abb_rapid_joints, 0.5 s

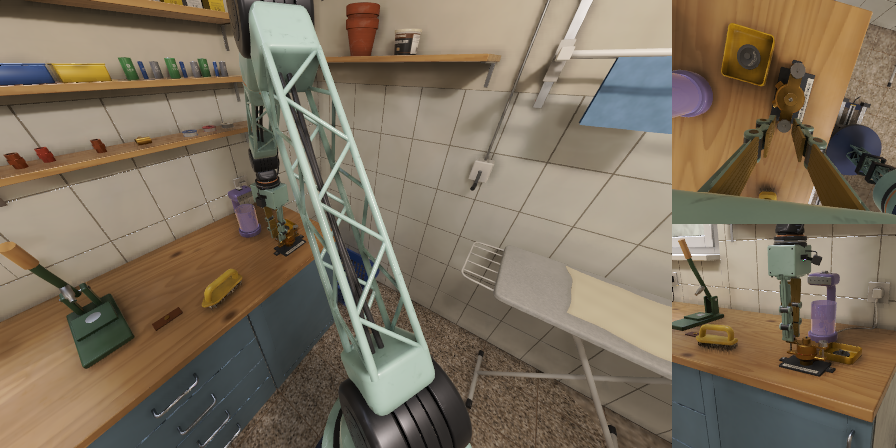R joints 24 38 104 0 38 -120, 726 -305 101, 0 0 -100, -99 -11 0, 33. Torso joints 147. Base. Camera 35 141 713, 51 -63 -58, -78 -63 0
MoveAbsJ [23.6,37.9,103.9,-0.2,38.4,-119.7], vmax, fine, tool0;
g_MoveTo 33.2;
Set_torso [147.4];
Set_base [0.0,0.0,0.0];

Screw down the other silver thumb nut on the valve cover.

MoveAbsJ [23.5,37.9,103.9,-0.4,38.3,-147.0], vmax, fine, tool0;
g_MoveTo 0.3;
Set_base [0.0,-0.1,0.0];
